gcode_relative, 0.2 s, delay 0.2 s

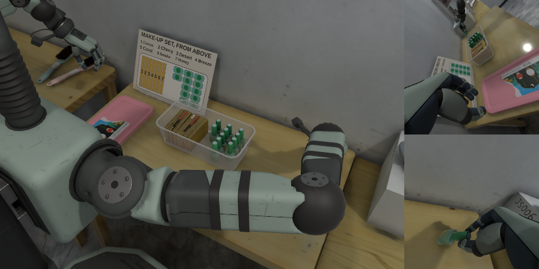R 571 -408 62, 18 32 -93, 88 -48 0, 6, tips 12 25 105, 13 50 106, 5 36 61, -8 34 54. L 399 281 174, 1 0 -100, -47 88 -1, 23, tips 12 -22 104, 18 -57 105, 4 -57 106, -11 -57 102. Base. Camera -146 -520 795, 57 41 -71, 57 -82 -1

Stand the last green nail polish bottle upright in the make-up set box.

T1 G91 G1 X0.5 Y0.4 Z10.3 A0.0 B0.0 C0.0 S0.0
T1 M100 (thumb) 0.5 3.8 -0.9
T1 M100 (index) 0.5 -3.5 -0.9
T1 M100 (middle) 0.0 0.1 -2.8
T1 M100 (ring) 0.0 0.0 -1.0
T2 G91 G1 X0.0 Y0.0 Z0.0 A0.0 B0.0 C0.0 S23.2
